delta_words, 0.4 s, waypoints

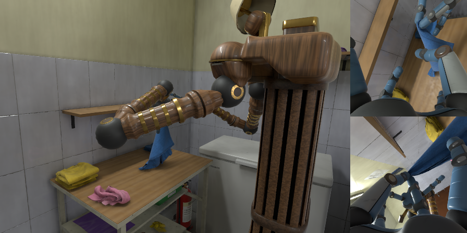R -52 194 1370, -89 17 -42, 44 17 -88, 0, tips 0 -10 181, 116 0 177, 0 7 183, -116 0 177. L -119 187 1264, -25 53 81, 96 1 29, 50, tips 0 35 179, 146 0 157, 0 -35 179, -146 0 157. Base. Camera 592, 0 17 98, 100 -3 0

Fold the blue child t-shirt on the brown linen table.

R up 15 away 1 tipaway 5 ccw 4 tipright 10t500514493i501500499m500481490r500500499 L left 2 down 21 near 31 cw 9t500500500i500500500m500500500r500500500 B500500500
